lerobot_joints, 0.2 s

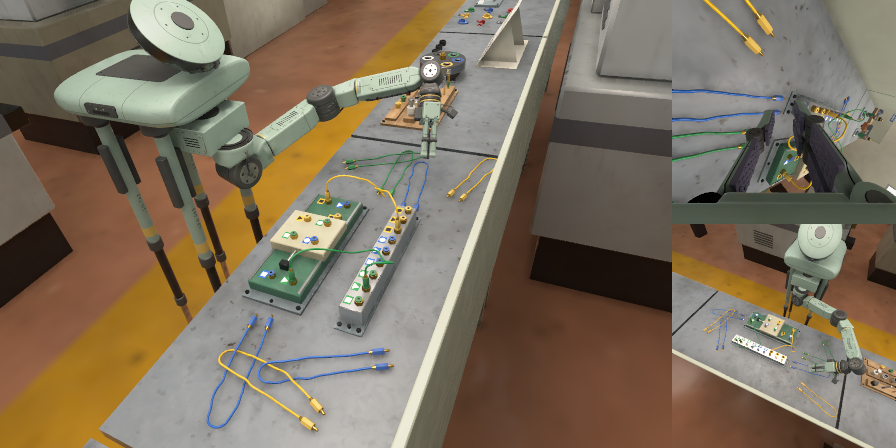R joints -71 103 85 55 39 99 -19, 746 278 143, 16 -65 -74, 35 -67 66, 24. Torso joints 591. Base. Camera 1081 -939 893, -38 68 -63, 90 42 -9
{"j1.pos": -70.7, "j2.pos": 103.4, "j3.pos": 84.7, "j4.pos": 55.2, "j5.pos": 39.3, "j6.pos": 99.0, "j7.pos": -18.6, "grip.pos": 20, "t1.pos": 591.4, "forward.pos": 0.0, "left.pos": 0.0, "turn_left.pos": 0.0}

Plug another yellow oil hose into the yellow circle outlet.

{"j1.pos": -65.9, "j2.pos": 103.8, "j3.pos": 88.1, "j4.pos": 49.1, "j5.pos": 40.2, "j6.pos": 99.7, "j7.pos": -24.9, "grip.pos": 20, "t1.pos": 591.4, "forward.pos": -0.2, "left.pos": -0.2, "turn_left.pos": 0.0}
